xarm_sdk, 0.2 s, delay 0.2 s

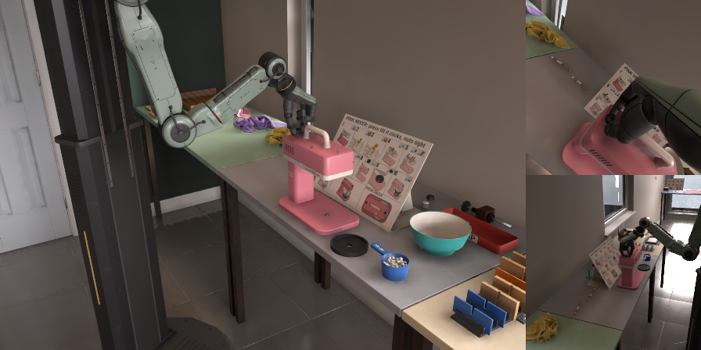R 344 426 1070, -1 0 -100, 36 93 -1, 9, tips 18 36 148, 21 76 149, 8 52 81, -13 48 72. Base. Camera 1038 -949 1549, -48 79 -39, 86 51 -3
arm.set_servo_cartesian([344.0, 426.2, 1070.2, -179.7, -0.5, 159.0])
arm.set_gripper_position(64)
arm.move_thumb(17.7, 36.4, 148.1)
arm.move_index(20.8, 75.9, 149.3)
arm.move_middle(8.0, 52.4, 81.2)
arm.move_ring(-13.3, 48.4, 72.5)
base.move(0.0, 0.0, 0.0)

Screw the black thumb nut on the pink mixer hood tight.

arm.set_servo_cartesian([343.5, 426.8, 1070.5, -180.0, 0.2, 125.7])
arm.set_gripper_position(0)
arm.move_thumb(21.4, 43.5, 146.1)
arm.move_index(21.7, 68.4, 147.3)
arm.move_middle(8.1, 53.4, 76.2)
arm.move_ring(-13.4, 50.0, 68.4)
